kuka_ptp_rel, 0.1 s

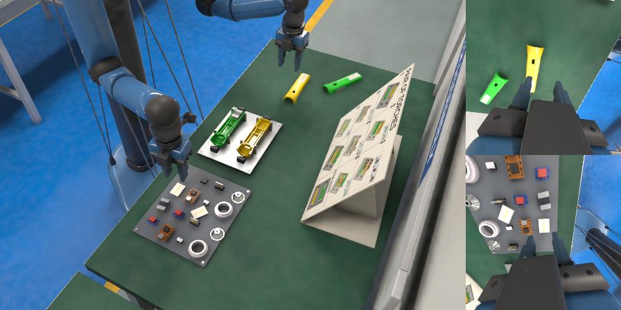R joints 18 1 108 1 -109 59, 418 -325 78, 1 1 -100, -98 -22 -1, 36. L joints 1 5 108 0 -113 -86, 455 223 101, 0 0 -100, -100 -9 0, 46. Torso joints 717. Base. Camera 943 -802 940, -38 54 -75, 83 56 -2

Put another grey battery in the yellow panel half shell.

R: PTP_REL {A1 3.15, A2 1.57, A3 -2.26, A4 -0.03, A5 0.53, A6 -3.88}
